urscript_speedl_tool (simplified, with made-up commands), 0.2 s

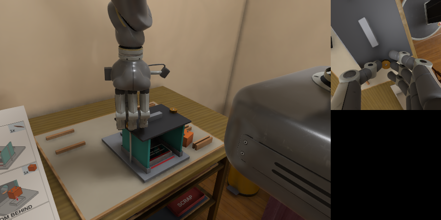R -75 326 568, 0 100 0, 23 0 -97, 19, tips 0 -22 176, 30 15 177, 0 21 179, -30 16 177. Base. Camera 504, 3 45 89, 100 -7 0

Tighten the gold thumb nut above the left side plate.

speedl(in_tool([0.000, 0.000, 0.000, 0.00, 0.00, 0.56]), a=5)
rq_move(248)
set_thumb([0.000, 0.000, 0.000])
set_index([0.000, 0.000, 0.000])
set_middle([0.000, 0.000, 0.000])
set_ring([0.000, 0.000, 0.000])
set_base([0.000, 0.000, 0.00])
